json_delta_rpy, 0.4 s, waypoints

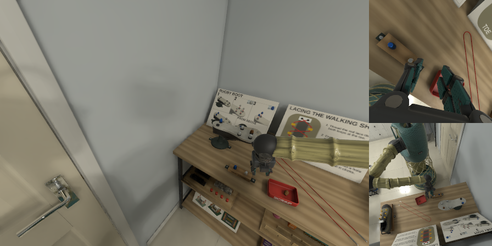R 679 -162 98, 35 -18 -92, 9 -97 23, 46. Camera 133 29 672, 78 28 -56, 34 -94 0

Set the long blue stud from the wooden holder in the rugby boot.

{"arm": {"position": {"x": 25.5, "y": 88.7, "z": 3.2}, "rotation": {"roll": 7.6, "pitch": 18.3, "yaw": 24.3}, "grip": 0.45}}
